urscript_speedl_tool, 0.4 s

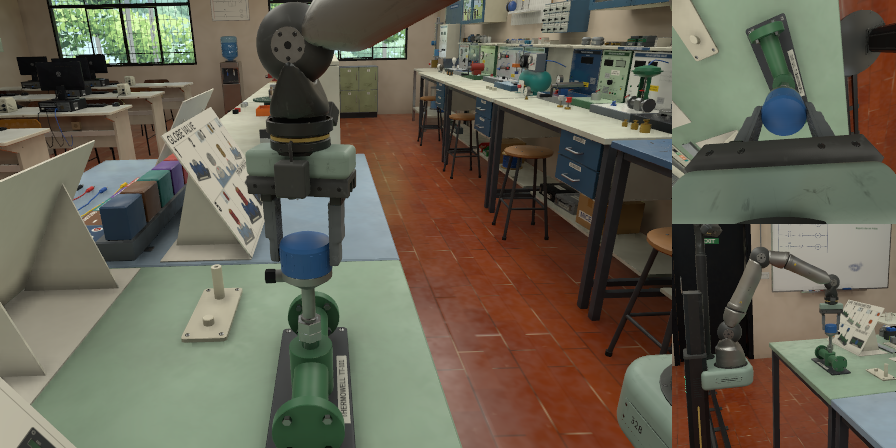R -40 227 512, 0 100 0, 97 0 -22, 59. Camera 428, -1 36 93, 100 2 0

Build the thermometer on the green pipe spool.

speedl(in_tool([0.000, -0.001, 0.000, 0.00, 0.00, 1.46]), a=5)
rq_move(132)
